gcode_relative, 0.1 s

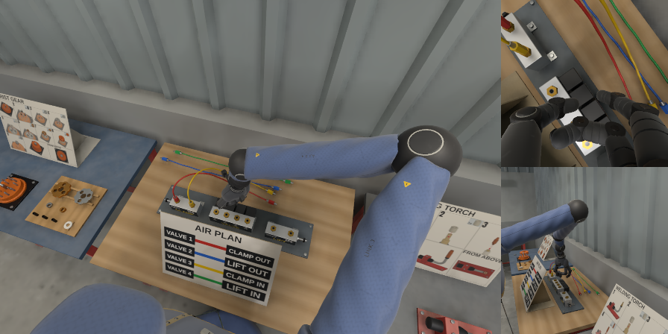R 602 98 112, 9 21 -97, 81 -59 -5, 0, tips 0 -20 169, 15 30 178, -15 -25 119. Base. Camera 195 -134 1063, 52 19 -84, 33 -94 -1

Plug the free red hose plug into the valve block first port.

G91 G1 X10.9 Y-16.5 Z-0.1 A-7.0 B0.6 C-2.0 S0.8
